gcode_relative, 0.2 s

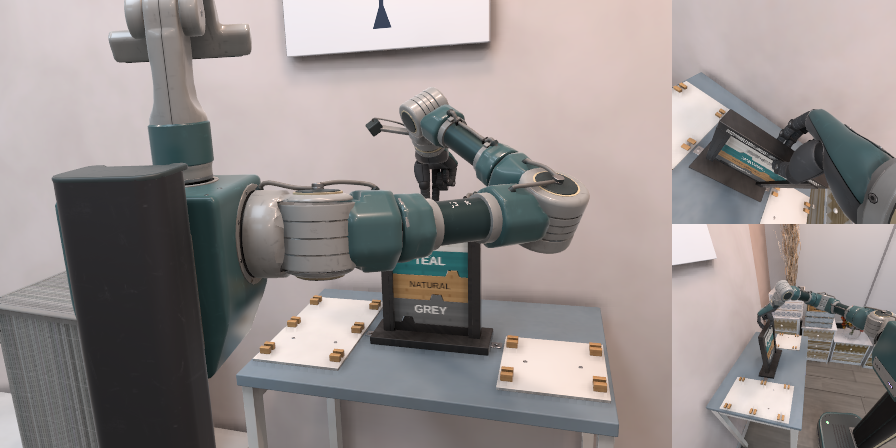R 576 -274 1101, 1 1 -100, 99 -13 0, 21, tips 14 28 124, 23 63 125, 6 63 125, -10 43 56, -22 42 51. Base. Camera -635 -345 1371, 95 21 -24, 20 -98 -6

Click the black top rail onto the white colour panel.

G91 G1 X-0.2 Y0.0 Z-4.1 A0.0 B0.0 C0.0 S4.8
M100 (thumb) 3.0 15.2 -11.0
M100 (index) -1.8 -8.2 -4.1
M100 (middle) -0.8 -8.1 -5.1
